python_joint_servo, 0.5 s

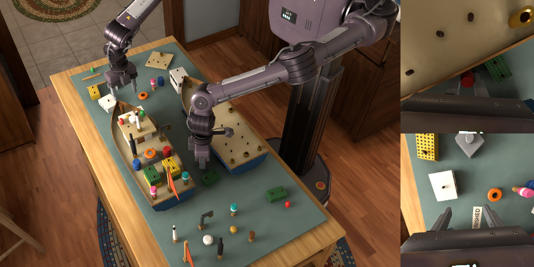R joints 93 41 -124 53 -65 20 24, 586 -421 80, 0 0 -100, -99 14 0, 70. L joints 85 -8 -124 44 -62 20 103, 579 -2 33, 0 0 -100, 71 71 0, 27. Torso joints 824. Base. Camera 1167 612 1135, -46 -48 -75, -72 70 -1
right.servo_j([1.623, 0.714, -2.160, 0.930, -1.128, 0.353, 0.426])
right.gripper.move(0.070)
left.servo_j([1.488, -0.137, -2.159, 0.759, -1.084, 0.342, 1.793])
left.gripper.move(0.027)
torso.move(0.824)
base.move(0.000, 0.000, 0.000)

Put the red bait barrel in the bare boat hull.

right.servo_j([1.624, 0.775, -2.169, 0.893, -1.131, 0.367, 0.108])
right.gripper.move(0.054)
left.servo_j([1.654, -0.030, -2.043, 0.997, -1.200, 0.320, 1.844])
left.gripper.move(0.019)
torso.move(0.822)
